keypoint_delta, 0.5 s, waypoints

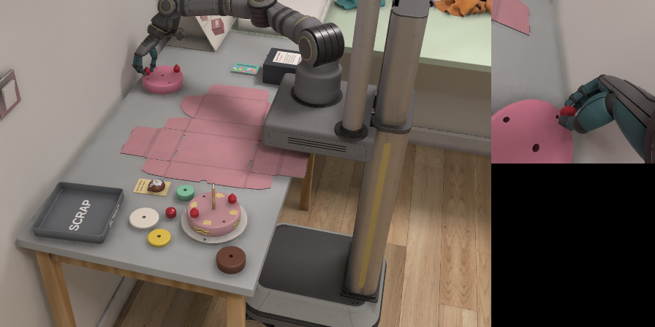R -308 1051 1805, 0 100 0, -82 0 -57, 15, tips 13 25 104, 18 53 106, 3 53 105. Base. Camera 1120, 1 62 78, 100 -1 0

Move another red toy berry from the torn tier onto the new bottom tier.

R500511500489500491512499508t501509498i499495499m500497499
